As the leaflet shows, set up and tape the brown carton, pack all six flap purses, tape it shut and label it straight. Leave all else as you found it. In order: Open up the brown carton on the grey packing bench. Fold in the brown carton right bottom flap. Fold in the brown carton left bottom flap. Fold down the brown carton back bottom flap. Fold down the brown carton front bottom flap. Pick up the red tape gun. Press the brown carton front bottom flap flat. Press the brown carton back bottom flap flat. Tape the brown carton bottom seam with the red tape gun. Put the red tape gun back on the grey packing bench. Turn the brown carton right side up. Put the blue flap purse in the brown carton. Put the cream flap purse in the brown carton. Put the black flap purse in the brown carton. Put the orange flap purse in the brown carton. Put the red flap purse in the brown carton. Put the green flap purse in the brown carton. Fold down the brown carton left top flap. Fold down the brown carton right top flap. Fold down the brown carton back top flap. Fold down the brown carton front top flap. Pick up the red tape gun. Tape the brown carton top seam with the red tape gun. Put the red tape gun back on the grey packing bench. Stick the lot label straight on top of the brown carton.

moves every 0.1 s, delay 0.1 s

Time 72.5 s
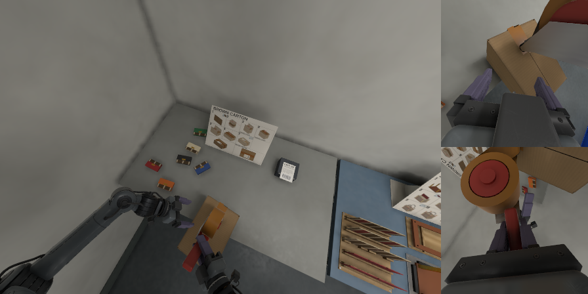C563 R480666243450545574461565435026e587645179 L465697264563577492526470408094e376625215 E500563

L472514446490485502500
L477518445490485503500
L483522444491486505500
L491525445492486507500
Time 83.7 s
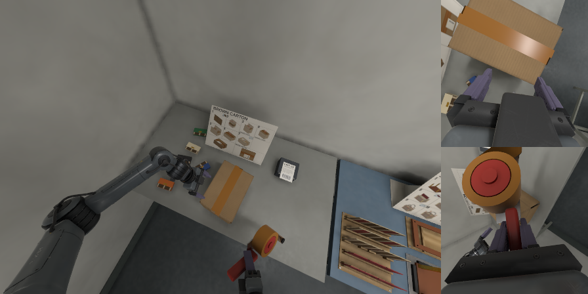C563 R529686231501569573504573431026e595626154 L483698297544589488475500403094e398622258 E500563

R554513518487501476500e475499486
R554513520485500476500e468505490
R554514521484499477500e460510494
R554515523483498478500e454514500
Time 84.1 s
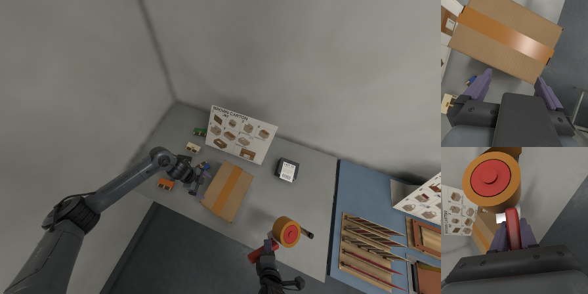C563 R553692239527578557526551418026e586625148 L483697297544589488475500403094e398622258 E500563

R556518524483496479500e461521513
R556520524483494480500e484529530
R556522525483491482500e505529538
R554524526484489485500
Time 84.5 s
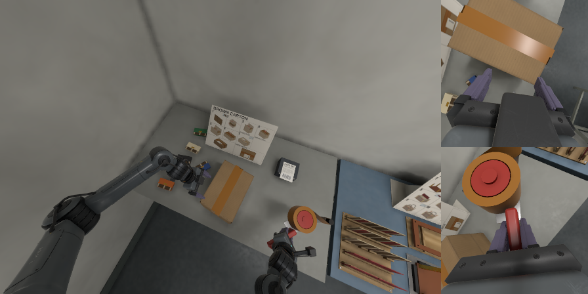C563 R576701249546581538543517411026e574634154 L482697297544589488475500403094e398622258 E500563

R553527523487488489500
R551528521490486491500
R548527517494484494500
R543527514497484497500e536485499
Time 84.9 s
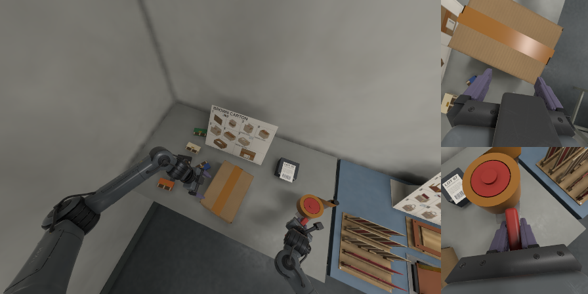C563 R599714259551580532561492421026e586639167 L482697297544589489475500403094e398622258 E500563

R540528509498483499500e528484496
R539530506500481500500
R543533504502478502500
R545536501503476505500
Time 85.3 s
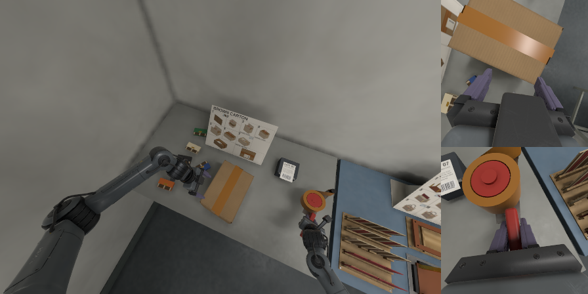C563 R617727263541581542581489442026e600633167 L482697297544589489475500403094e398622258 E500563

R544537498504476507500
R539536496504478507500e521497525
R526536496503485505500
R512535497502493503500
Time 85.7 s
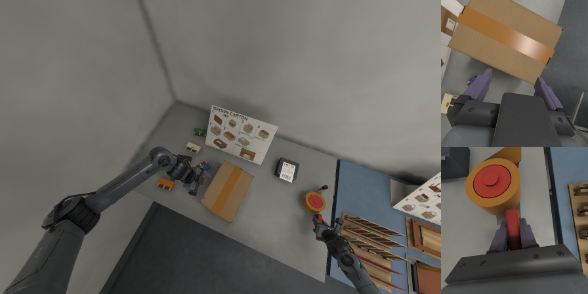C563 R636744263517582555596498473026e613628175 L483698297544589489475500403094e398622258 E500563

R502527498502497501500
R500517499501499500524
R499511497
hold
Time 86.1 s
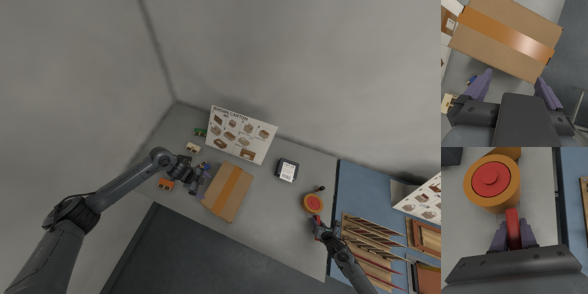C563 R638755262514581558597499478026e611634184 L482698297544589488475500403094e398622258 E500563

hold
hold
hold
hold
